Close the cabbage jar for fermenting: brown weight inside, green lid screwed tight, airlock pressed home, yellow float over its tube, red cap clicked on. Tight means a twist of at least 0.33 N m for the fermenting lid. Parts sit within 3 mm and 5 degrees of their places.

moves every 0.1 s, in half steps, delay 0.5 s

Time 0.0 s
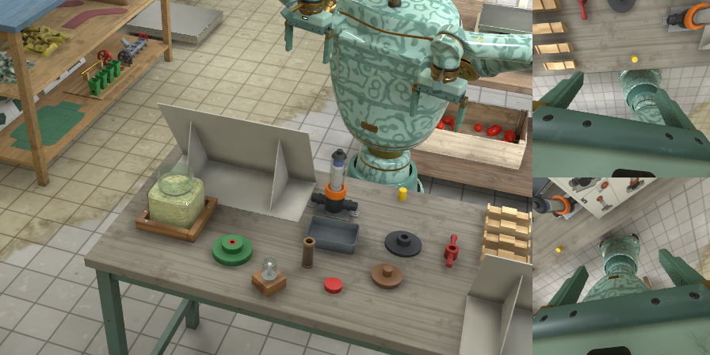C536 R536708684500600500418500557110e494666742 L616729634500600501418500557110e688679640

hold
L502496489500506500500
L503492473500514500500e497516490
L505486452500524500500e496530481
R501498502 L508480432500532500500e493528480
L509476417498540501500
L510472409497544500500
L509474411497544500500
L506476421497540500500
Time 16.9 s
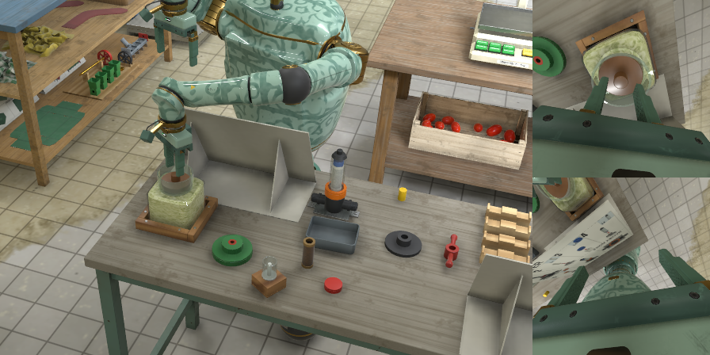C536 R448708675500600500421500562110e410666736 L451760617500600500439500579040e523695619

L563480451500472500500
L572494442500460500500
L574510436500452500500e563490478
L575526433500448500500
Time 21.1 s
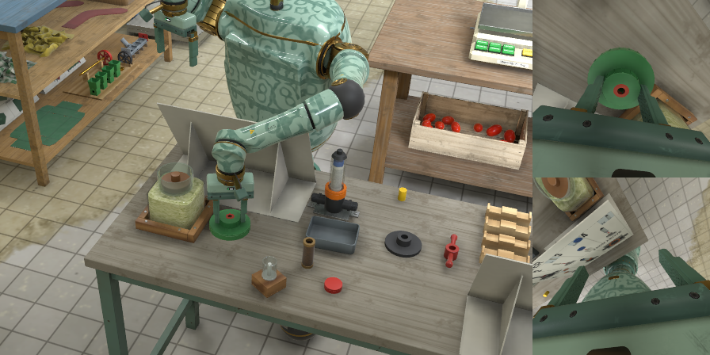C536 R448708675500600500421500562110e410666736 L488774589499600500401499487053e554697608

L449450582502480499500
L445474577500476500500
L448494568500474500500
L461504551501478502500
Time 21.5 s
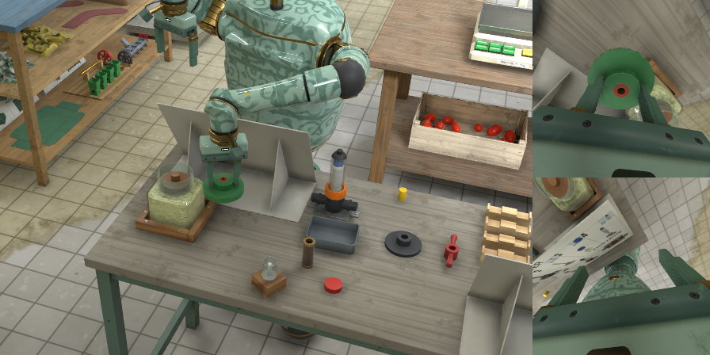C536 R448708675500600501421500562110e410666736 L483755602499600500402499479053e553686611

L472506533501486502500
L487504517500492500500
hold
L500498500
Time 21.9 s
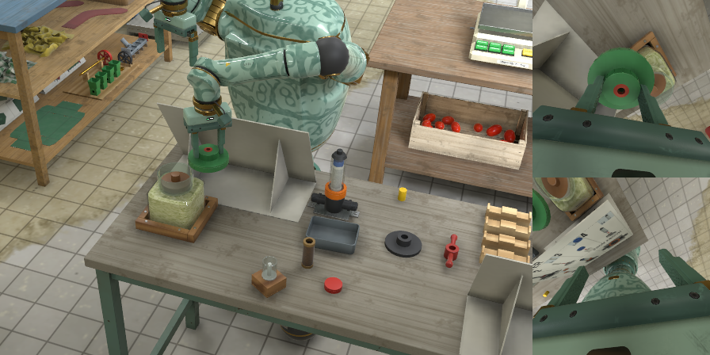C536 R448708675500600500421500562110e410666736 L471746619500600500407500463053e543676618

hold
L499498498
L488500494501494502500
L473500487501488502500
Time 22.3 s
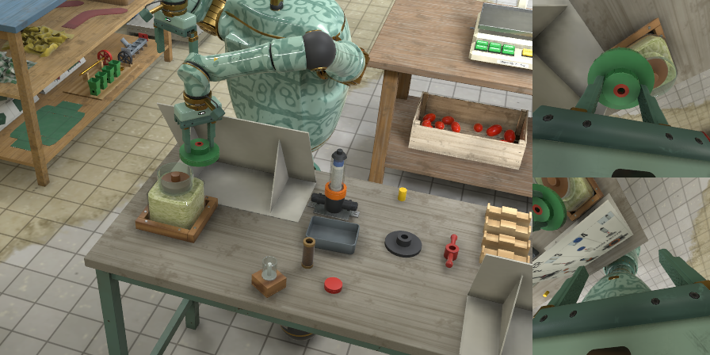C536 R448708675500600500421500562110e410666736 L466748625500600500411500454053e536674622

L457502479500482500500
L447504475500476500500
L448510473498476501500
L456518478498480501500
L475528486498488501500e472538496
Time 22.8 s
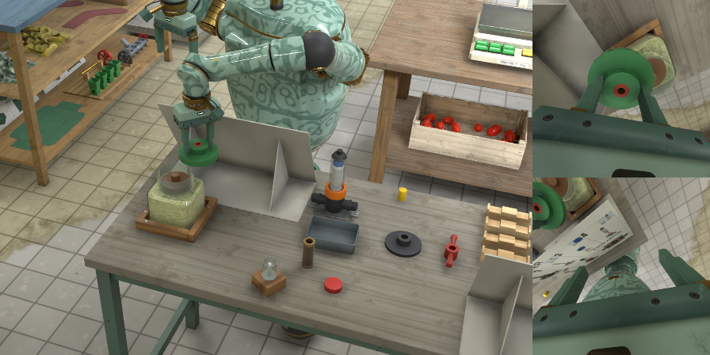C536 R448708675500600500421500562110e410666736 L465747624500600500412500452053e535675622

L491534494498494501500
L499528498
L501520502
L501516502
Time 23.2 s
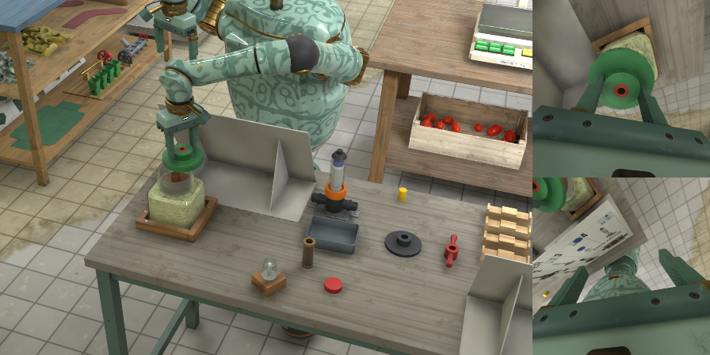C536 R448708675500600500421500562110e410666736 L455749619500600501421501439053e525679625

L500514500
hold
hold
hold
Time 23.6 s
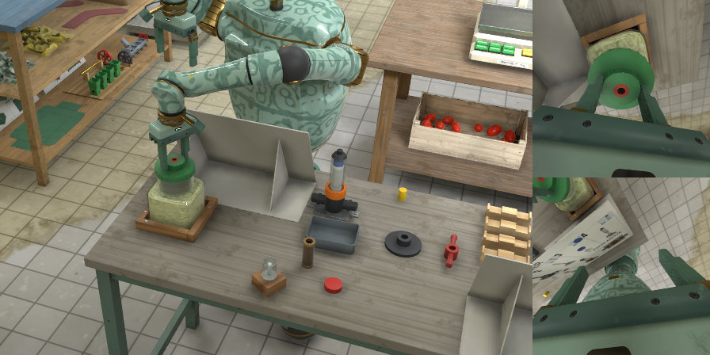C536 R448708675500600501421500562110e410666736 L451755617500600500425500434053e522685624

L500506500500518500500
L500504500500540500500
L500504500500562500500
L500504500500580500500
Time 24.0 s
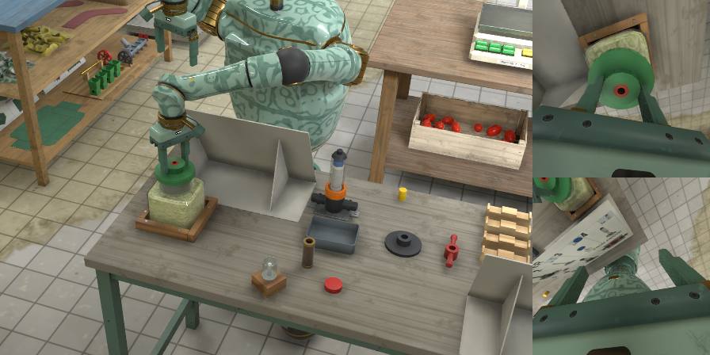C536 R448708675500600500421500562110e410666736 L451757617499600500425500434053e521686624

L500504500500592500500
L498502501500600500500
L498502501498606501500
L498502501498606501500
